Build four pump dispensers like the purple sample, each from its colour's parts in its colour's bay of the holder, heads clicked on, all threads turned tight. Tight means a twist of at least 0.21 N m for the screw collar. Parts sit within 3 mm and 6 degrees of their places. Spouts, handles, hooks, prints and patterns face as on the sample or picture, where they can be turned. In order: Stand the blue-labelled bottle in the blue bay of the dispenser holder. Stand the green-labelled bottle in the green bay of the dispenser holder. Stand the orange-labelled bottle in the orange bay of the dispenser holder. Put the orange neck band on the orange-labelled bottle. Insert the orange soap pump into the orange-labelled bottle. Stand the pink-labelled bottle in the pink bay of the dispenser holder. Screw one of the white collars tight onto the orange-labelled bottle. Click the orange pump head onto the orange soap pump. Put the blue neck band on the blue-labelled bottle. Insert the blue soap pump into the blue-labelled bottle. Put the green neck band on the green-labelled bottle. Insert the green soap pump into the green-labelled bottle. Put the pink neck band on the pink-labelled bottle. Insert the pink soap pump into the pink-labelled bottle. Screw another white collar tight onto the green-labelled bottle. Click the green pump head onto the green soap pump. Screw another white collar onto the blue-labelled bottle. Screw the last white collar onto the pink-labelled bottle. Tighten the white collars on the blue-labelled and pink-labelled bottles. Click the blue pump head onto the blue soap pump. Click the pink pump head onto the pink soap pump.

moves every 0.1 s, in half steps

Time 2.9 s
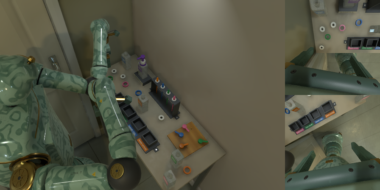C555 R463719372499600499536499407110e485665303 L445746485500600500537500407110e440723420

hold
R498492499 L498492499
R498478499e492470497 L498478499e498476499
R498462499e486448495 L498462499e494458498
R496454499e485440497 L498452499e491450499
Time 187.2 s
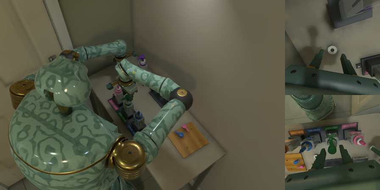C555 R477759429500600500435500576041e535698385 L464790496500600500508500400051e406718457

R498496499500498500500
R504480498500488500500
R512462496500472500500
R535460488500442500500
R561468482501414498540
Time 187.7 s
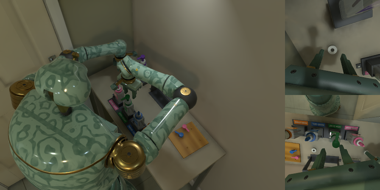C555 R481753428500600500419500559041e537692383 L464790496500600500508500400051e406718457

R582486477501400498540
R591506473498398499527
R588530476498398499500
R581548478501396498500
R565568480501396498500
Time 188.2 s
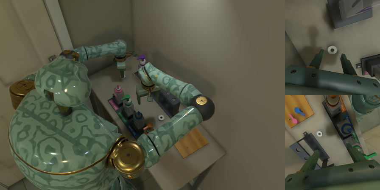C555 R505759422500600501408500461082e550687369 L464790496500600500508500400051e406718457

R556582483499396497500
R551590487498396499500
R547588489500398500500
R545586488501402498500
R544582486501406498500
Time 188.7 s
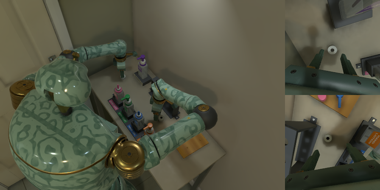C555 R518783418500600500477500403082e554695364 L464790496500600500508500400051e406718457

R531562490501428498500
R522542493501450498500
R509520497500474500500
hold
R500498500
hold
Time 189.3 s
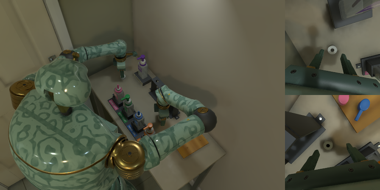C555 R522790417500600500508500400082e554698363 L464790496500600500508500400051e406718457

R500502500
R501524498
R501546498
R501548498
R500538500
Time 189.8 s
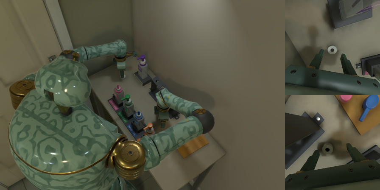C555 R522798417500600500508500400082e553703364 L464790496500600500508500400051e406718457

R498520499501500498500
R498506499
hold
R501498498500500500460
R501498498500500500460
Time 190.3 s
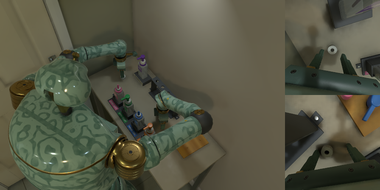C555 R522801417500600500508500400082e552705365 L464790496500600500508500400051e406718457

R500498500500500500460
R500500500500500500466
R498500499
hold
hold
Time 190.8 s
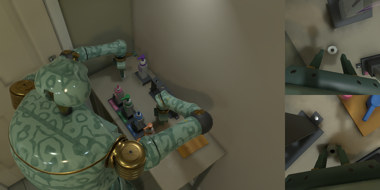C555 R522801417500600500508500400031e552705365 L464790496500600500508500400051e406718457

R500498500
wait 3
R498480499500496500500
R497458498500486500500
R488436496500460500500
R480424494500436500500
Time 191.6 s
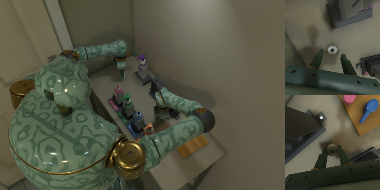C555 R522793417500600500522500402031e553699364 L464790496500600500508500400051e406718457

R470422491500424500500
R462426488498424499500
R456426486498424499500
R453426487500422500500
R454428485500424500500
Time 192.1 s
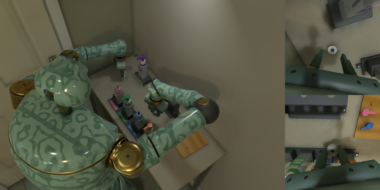C555 R513775414500600501575500434031e553683364 L464790496500600500508500400051e406718457

R454426485498422499500
R453428487498422499500
R450436487498424499500
R445452484500428500500
R444466483500434500500
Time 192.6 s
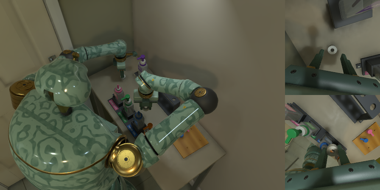C555 R501757411500600501600500499031e548670366 L464790496500600500508500400051e406718457

R451480486500448500500
R465492490500466500500
R482498495499482502500
hold
hold
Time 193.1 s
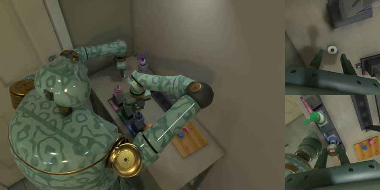C555 R491753408499600500594501534031e545667369 L464790496500600500508500400051e406718457

hold
hold
R501518498
R502538497
R501544498
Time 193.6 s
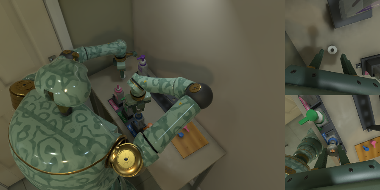C555 R492757408499600500594501533031e545670370 L464790496500600500508500400051e406718457

R502538501501500498500
R500532500
R498526499
R499520497
R501516498
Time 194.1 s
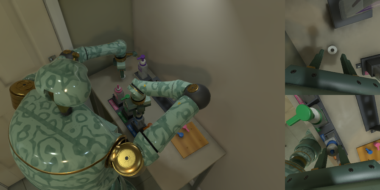C555 R492766408500600500594500534031e544675373 L464790496500600500508500400051e406718457

hold
R498502499
hold
hold
L501524498
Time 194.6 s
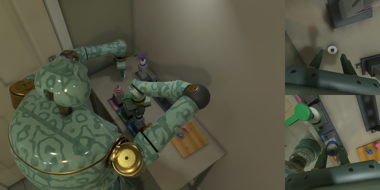C555 R492767408500600500594500534031e544675373 L464791496500600500508500400051e406718457

L503546499
L503550499
L500538500
L498520499
hold
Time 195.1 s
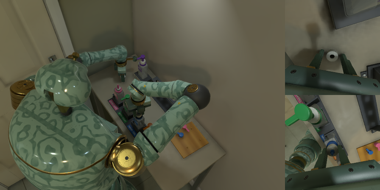C555 R492767408500600500594500534031e544675373 L464801496500600500508500400051e411723453

L500500500
L500500500500500500468
hold
L500498500
hold
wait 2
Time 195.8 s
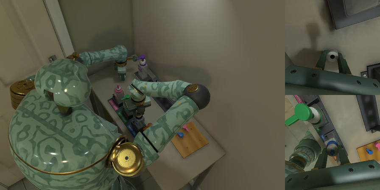C555 R492767408500600500594500534031e544675373 L464801496500600500508500400031e411723453

L499478497500494500500
L500456493500486500500
L499436480500462500500
L498424464500438500500e449460528
L498420447498424499500e447452527
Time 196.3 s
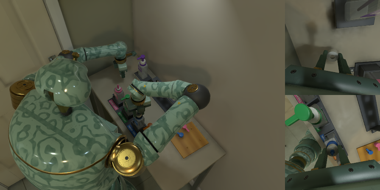C555 R492767408500600500594500534031e544675373 L465789492500600501534501406031e403717458

L497424434498422499500
L495428431497422501500
L495428431497422501500
L497426430497422501500
L497426430497422501500
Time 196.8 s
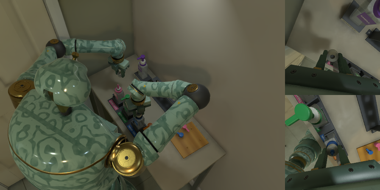C555 R492767408500600500594500534031e544675373 L464771477501600501584500445031e393704463

L496430429497422501500
L497434427497422501500
L496446424499424502500
L497464427499432502500
L498482440497448501500
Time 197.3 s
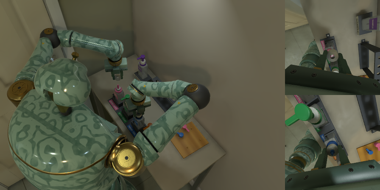C555 R492767408500600500594500534031e544675373 L463754456500600501598500518031e392689464

L499492456497464501500
L499496477
L500498493500494500500
hold
hold
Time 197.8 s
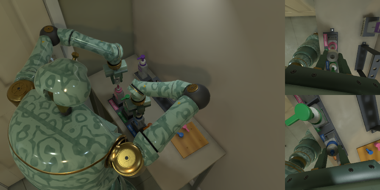C555 R492767408500600500594500534031e544675373 L463753450500600500594500534031e393686464

L501520498
L502538497
L501544498
L500538500
L500534500
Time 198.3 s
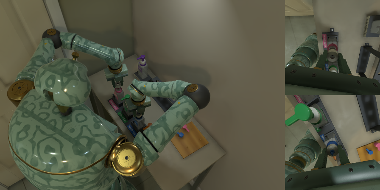C555 R492767408500600500594500534031e544675373 L463761450500600500594500534031e394691464

L500528500
L500520500
L499514497
L499508497
hold
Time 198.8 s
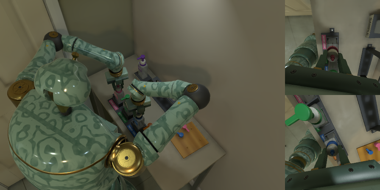C555 R492767408500600500594500534031e544675373 L463767450500600500594500534031e395694464

L500500500
hold
R500502500500508500500 L500500500500508500500
R500502500500544500500 L500500500500544500500
R500502500499582502500 L501500498500582500500
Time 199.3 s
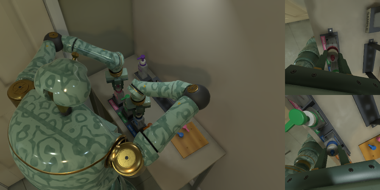C555 R492767408500600500598500521031e544676373 L463767450500600500598500521031e394695464

R500502500501602503500 L501500498500600500500
R501502498502606501500 L500500500500606500500
R501502498502608501500 L500500500498606499500
R500502500499608502500 L500502500500604500500
R500502500499606502500 L501500498500604500500e497528498
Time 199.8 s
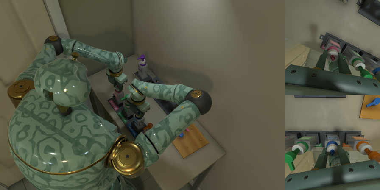C555 R492767408500600500567500426031e547682372 L463767450500600500567500426031e393701463

R501502498500606500500 L501500498500606500500
R501502498502608501500 L501500498500606500500
R501502498502606501500 L501500498500604500500
R501502498500606500500 L501500498500606500500
R503502499499608502500 L500502500498608499500
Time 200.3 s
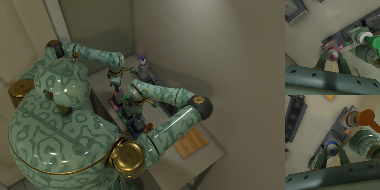C555 R492767408500600500486500401031e549689370 L463767450499600500485500401031e393707463

R503502499499608502500 L500502500498604499500
R501502498500608500500 L501500498499606497500
R501502498500608500500 L501500498501606498500
R501502498500608500500 L501500498500606500500e498528492
R501502498500606500500 L501500498500604500500
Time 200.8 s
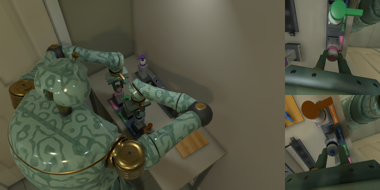C555 R492767408500600500410500456031e551697368 L463767450500600500410500456031e392713461

R501502498500608500500 L501502498501606498500
R503502499500606500500 L500502500501604498500
R503502499500606500500 L500502500501606498500
R503502499500608500500 L503502499501608498500
R501502498500608500500 L503502499501604498500e501528491
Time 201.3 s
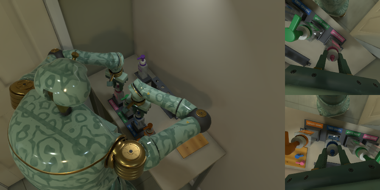C555 R492767408499600500418499557031e551705366 L463767450499600500419499558031e392718460

R501502498500608500500 L501502498498606499500
R503502499498608499500 L501500498498606499500
R503502499498606499500 L501500498498604499500
R501502498500608500500 L501500498500606500500e503530485
R501502498500608500500 L501502498501606498500
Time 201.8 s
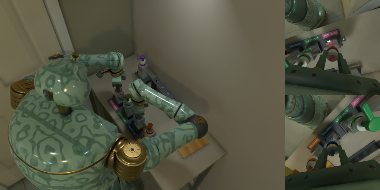C555 R492767408500600500492500600031e550714364 L463767450499600500492500600031e393725457

R501502498500608500500e493524495 L501502498499606497500
R500502500500600500500 L501502498498600499500
R500502500500588500500 L501502498500590500500
R503502499500560500500 L501500498500560500500
R503502499500532500512 L501500498500530500512
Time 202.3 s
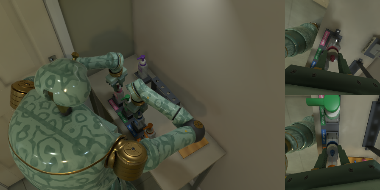C555 R492767408500600500569500573031e548721363 L463767450500600500569500572031e394730454

R503502499500514500500 L501502498500512500500
hold
R500500500
hold
hold
hold
